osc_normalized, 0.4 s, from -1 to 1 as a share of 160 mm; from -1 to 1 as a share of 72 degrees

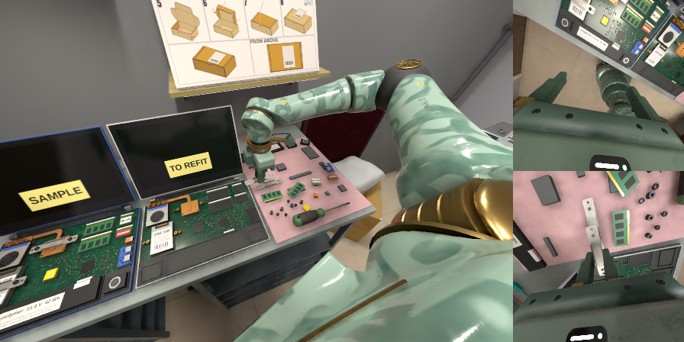R 446 -275 67, -1 -1 -100, -96 26 0, 17. L 401 284 272, 0 0 -100, 0 -100 0, 110. Base. Head -36 46. Camera 149 -47 480, 56 -41 -72, -59 -81 0

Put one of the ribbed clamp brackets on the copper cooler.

[0.195, 0.685, 0.000, 0.000, 0.000, -0.007, 0.85, 0.000, 0.000, 0.000, 0.000, 0.000, 0.000, -1.00, 0.000, 0.000, 0.000, 0.000, 0.000]
